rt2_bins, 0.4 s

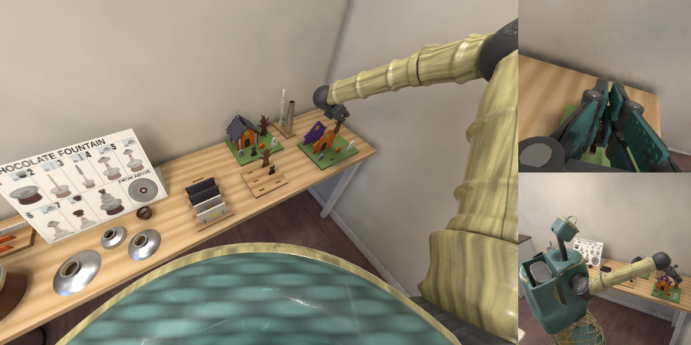R 909 -430 152, 36 -68 -64, -88 -47 1, 5. Base. Head -1 51. Camera 126 -3 695, 62 -1 -78, -2 -100 0

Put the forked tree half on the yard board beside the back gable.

0 131 120 116 128 127 128 255 128 128 128 128 128
